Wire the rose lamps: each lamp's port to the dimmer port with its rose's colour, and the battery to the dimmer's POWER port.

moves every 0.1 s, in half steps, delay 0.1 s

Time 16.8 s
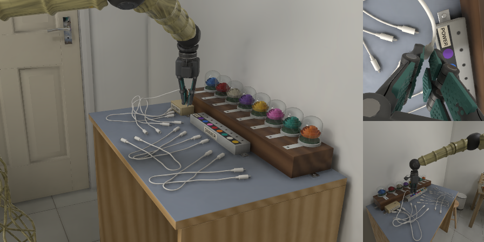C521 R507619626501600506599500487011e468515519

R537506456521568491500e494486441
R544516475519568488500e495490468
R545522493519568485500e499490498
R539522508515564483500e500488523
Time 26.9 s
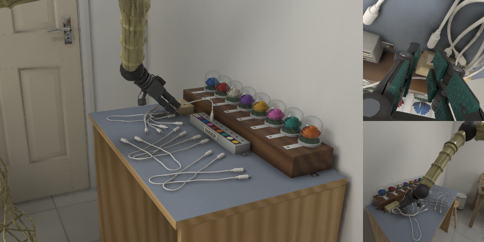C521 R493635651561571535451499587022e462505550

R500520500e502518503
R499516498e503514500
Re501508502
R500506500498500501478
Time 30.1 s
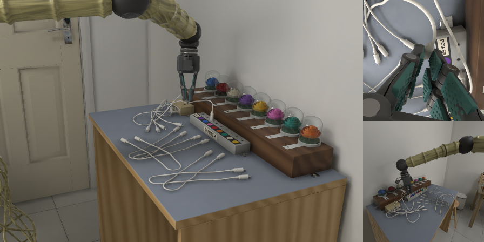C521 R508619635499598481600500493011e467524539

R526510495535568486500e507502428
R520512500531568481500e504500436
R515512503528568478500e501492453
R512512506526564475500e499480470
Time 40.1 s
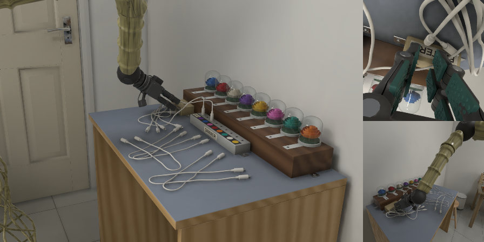C521 R492635660567562541448499586022e459507560

R498518501
R498510501
R500504500
hold
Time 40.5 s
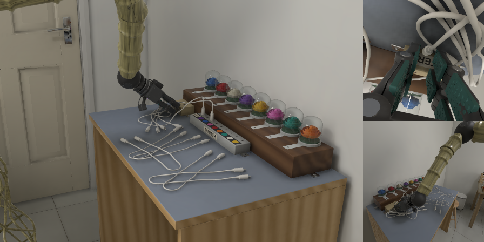C521 R492638660567562541448499586022e460510561

hold
R498500501500500500478
hold
hold
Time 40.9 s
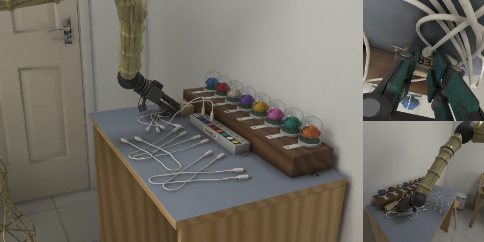C521 R492639660567562541448499586019e460510561

hold
hold
hold
R500492500498500504500
R500482500497500505500
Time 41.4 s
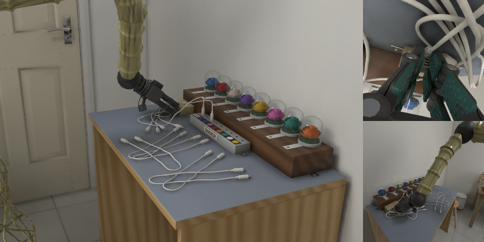C521 R492639660567562541448499586011e460510561

R501468502493506511500
R502458503491516517500e479442519
R503450510490536520500e485464514
R501450512492554522500e486482524
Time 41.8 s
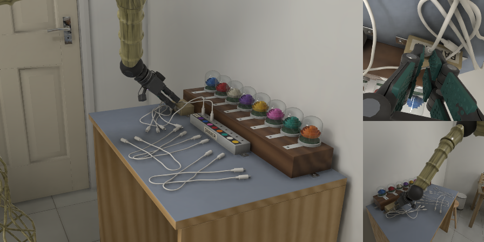C521 R493631661564570532456499590011e457501563

R501452512493564523500e481488538
R503452513494568522500e481494540
R503452513497570522500e487508535
R506452511500570523500e493516526
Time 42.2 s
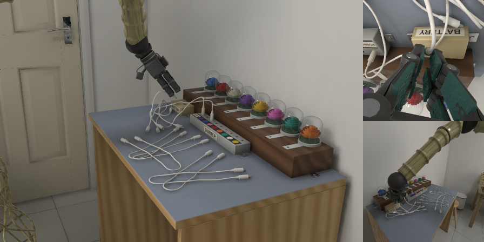C521 R493621663558582499503499600011e454498569

R508454507506570523500e498520517
R507454505509572521500e500520510
R505452503510572520500e502518506
R503454500512570519500e504514499
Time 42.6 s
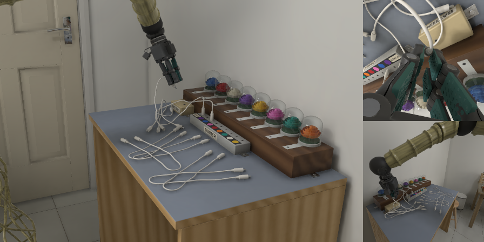C521 R495610665536591478554499584011e453502573

R499458493515568516500
R492468486518568514500
R484490482520570512500
R481514482520570510500
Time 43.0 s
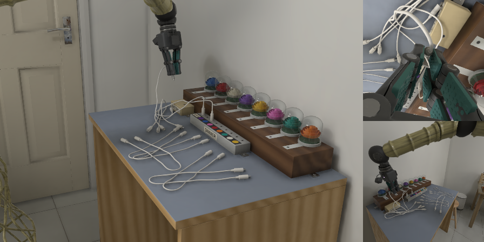C521 R494602663512597477589500545011e454503570

R490532487522568506500
R501538492522568503500
R509540495524568502500e519518462
R516540500524570499500e516516462
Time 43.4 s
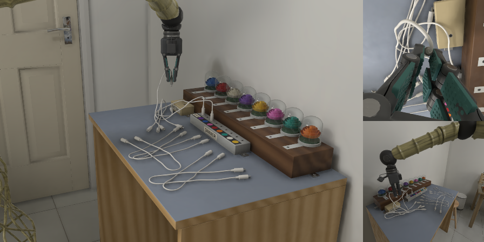C521 R492609661499600490600500494011e458504562

R520536502522570493500e511506471
R519534505521570491500e505496481
R517532509519570488500e499490496
R519532511519568485500
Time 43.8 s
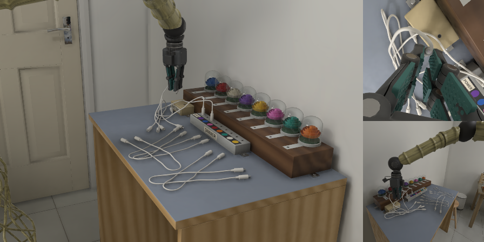C521 R496617661502600505586501450011e460506557

R515530509516564485500
R512524509512556486500
R508514507507540489500e483480534
R505508503502526493500e489490521
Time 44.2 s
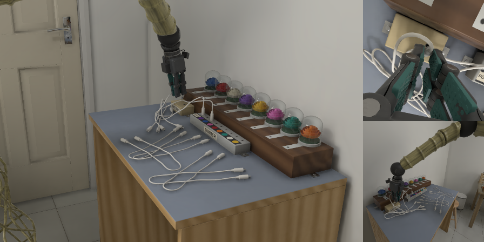C521 R499624664518598512551501414011e458501562

R503504500502512496500
R500500500
hold
hold
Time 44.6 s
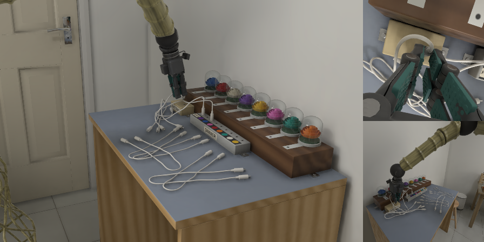C521 R500624664521597511543501410011e456500564

R503510500
R504520499498502501500
R504522499
R504516505
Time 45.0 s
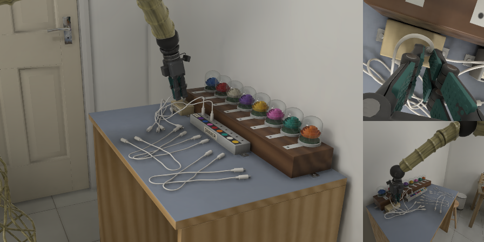C521 R501627664521597511543501410011e456501565

R505508513
R509502521
R511500527
R511500527
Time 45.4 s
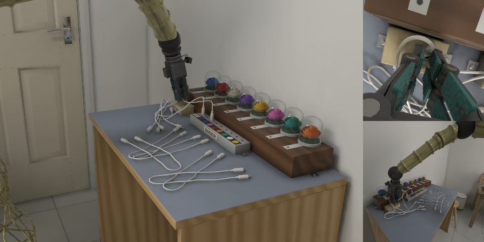C521 R502629667521597510543501410011e456505568

R509498521
R504498512
R499498493e504500489
R496498475
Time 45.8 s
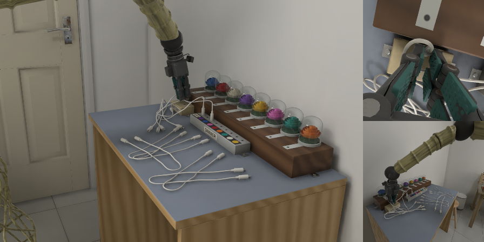C521 R504629671521597510543501410011e455508571

R495496471
R493496478
R493498488
hold
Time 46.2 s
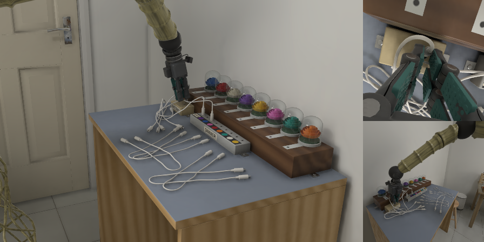C521 R503628665521597511543501410011e456505567

hold
R500500500
R500502500
R498510501
R497516500
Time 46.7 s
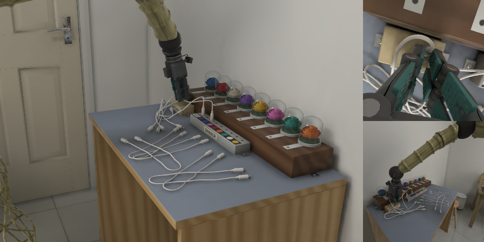C521 R503629665521597510543501410011e457504566

R499514498
hold
R495512497497498505500
R491512495495498509500
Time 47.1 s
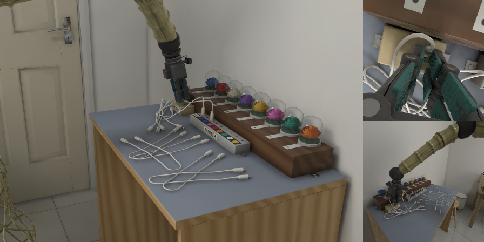C521 R502629665522597511543501410011e456504567

R488510494493500513500
R488510494492500516500
R489510496493500513500
R491512495495500509500
